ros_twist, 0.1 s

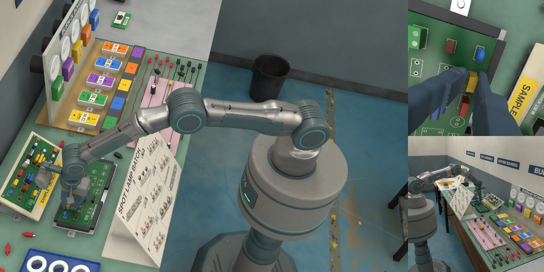R 787 -39 36, 13 -5 -99, 92 -36 14, 14. Base. Camera 771 1005 1523, -25 -64 -73, -96 22 15

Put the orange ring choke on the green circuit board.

twist: {linear: {x: 0.002, y: 0.003, z: 0.058}, angular: {x: 0.00, y: 0.00, z: 0.00}}
gripper: {position: 0.025}
cmd_vel: {linear: {x: 0.000, y: 0.000}, angular: {z: 0.00}}
